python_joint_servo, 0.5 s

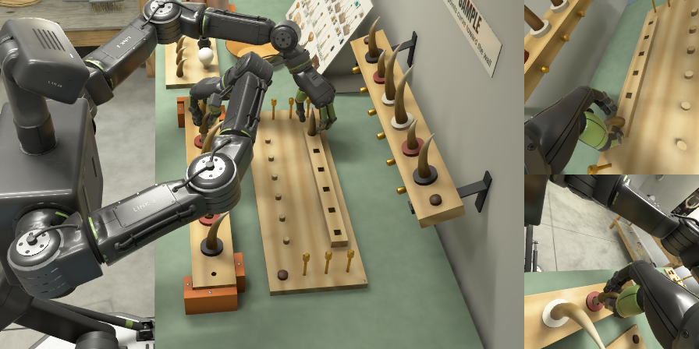R joints 99 -17 -82 56 134 -79 -65, 333 240 116, -8 8 -99, -74 66 12, 7, tips 15 35 124, 24 56 125, 6 60 125, -10 43 56, -22 42 51. L joints 107 50 -109 72 120 -56 -31, 596 288 54, -1 1 -100, -71 71 1, 39, tips 15 -20 124, 24 -74 126, 6 -74 125, -10 -40 66, -22 -39 59. Torso joints 298. Base. Camera 305 -970 1089, 10 72 -69, 99 -12 2
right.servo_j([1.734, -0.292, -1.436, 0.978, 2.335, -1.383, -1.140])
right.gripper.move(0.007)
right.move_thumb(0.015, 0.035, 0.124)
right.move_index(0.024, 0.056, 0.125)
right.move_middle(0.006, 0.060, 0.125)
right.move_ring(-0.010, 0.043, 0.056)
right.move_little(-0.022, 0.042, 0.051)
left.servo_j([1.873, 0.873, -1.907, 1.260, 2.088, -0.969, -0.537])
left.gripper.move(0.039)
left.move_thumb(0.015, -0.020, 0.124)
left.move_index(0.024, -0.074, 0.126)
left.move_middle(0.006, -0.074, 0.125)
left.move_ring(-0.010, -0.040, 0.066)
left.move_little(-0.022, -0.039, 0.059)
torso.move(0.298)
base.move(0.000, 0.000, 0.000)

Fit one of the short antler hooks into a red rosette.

right.servo_j([1.708, -0.270, -1.439, 1.018, 2.323, -1.350, -1.137])
right.gripper.move(0.000)
right.move_thumb(0.015, 0.046, 0.121)
right.move_index(0.023, 0.054, 0.124)
right.move_middle(0.006, 0.050, 0.120)
left.servo_j([1.873, 0.874, -1.907, 1.261, 2.088, -0.969, -0.537])
left.move_thumb(0.015, -0.019, 0.124)
left.move_ring(-0.010, -0.040, 0.065)
left.move_little(-0.021, -0.039, 0.059)
